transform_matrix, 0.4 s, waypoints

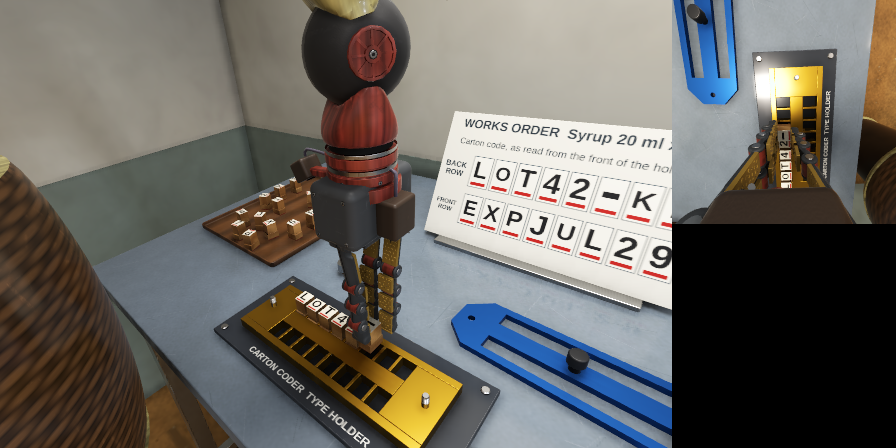R 274 -361 70, 0 0 -100, -92 40 0, 19. Base. Camera -24 -451 370, 81 33 -49, 32 -94 -9
matrix: -0.401 -0.916 0.000 0.274 -0.916 0.401 0.005 -0.361 -0.004 0.002 -1.000 0.070; gripper: 0.019
base: 0.000 0.000 0.000

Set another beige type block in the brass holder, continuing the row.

matrix: -0.401 -0.916 0.000 0.273 -0.916 0.401 0.005 -0.362 -0.005 0.002 -1.000 0.067; gripper: 0.011
